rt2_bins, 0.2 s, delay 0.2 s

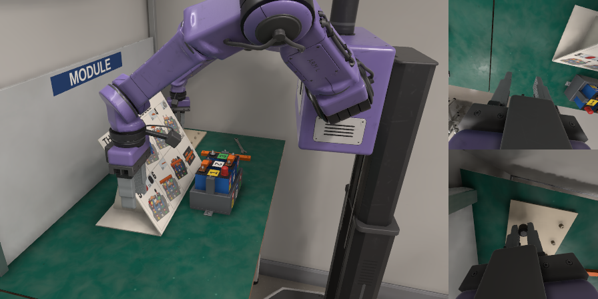R 588 -455 842, 0 0 -100, -96 -29 0, 19. L 467 336 1013, 0 0 -100, -3 -100 0, 46. Base. Camera 195 943 1435, 12 -89 -44, -99 -15 3

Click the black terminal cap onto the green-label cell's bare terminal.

0 109 162 143 129 128 145 255 128 128 128 128 128 128 131 128 128 128
